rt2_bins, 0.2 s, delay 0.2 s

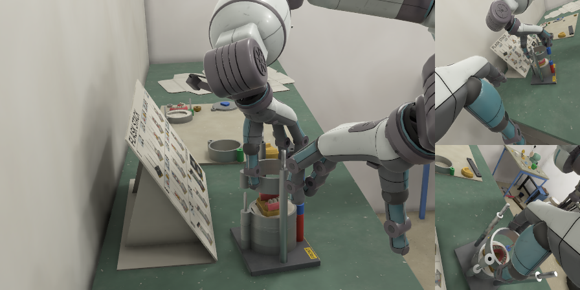R 606 148 172, 0 1 -100, -71 -70 -1, 84, tips 22 8 153, 29 114 157, 6 111 155. L 551 501 262, 3 -23 -97, -66 73 -19, 119, tips 22 14 152, 30 -130 154, 6 -130 154. Base. Camera 735 1163 620, -3 -93 -36, -100 4 -4

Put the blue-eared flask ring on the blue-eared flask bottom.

0 128 129 122 130 131 132 107 128 128 128 128 128 128 128 128 128 128 128 128 128 128 128 0 128 128 128 128 128 128 128 128 128 128 128 128
